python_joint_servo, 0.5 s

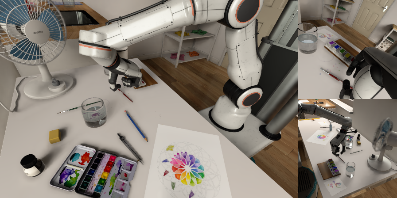R joints 19 24 87 -68 117 113, 499 -299 35, 6 -19 -98, -96 -28 0, 5, tips 25 47 154, 25 86 156, 9 61 106, -14 57 94, -31 56 84. Torso joints 241. Base. Camera 686 247 436, -41 -66 -63, -87 48 7
arm.servo_j([0.337, 0.423, 1.515, -1.188, 2.035, 1.978])
arm.gripper.move(0.005)
arm.move_thumb(0.025, 0.047, 0.154)
arm.move_index(0.025, 0.086, 0.156)
arm.move_middle(0.009, 0.061, 0.106)
arm.move_ring(-0.014, 0.057, 0.094)
arm.move_little(-0.031, 0.056, 0.084)
torso.move(0.241)
base.move(0.000, 0.000, 0.000)

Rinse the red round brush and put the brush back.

arm.servo_j([0.330, 0.351, 1.519, -1.245, 2.133, 1.896])
arm.gripper.move(0.033)
arm.move_thumb(0.020, 0.029, 0.161)
arm.move_index(0.022, 0.104, 0.162)
arm.move_middle(0.009, 0.062, 0.105)
arm.move_ring(-0.015, 0.057, 0.093)
arm.move_little(-0.030, 0.056, 0.083)
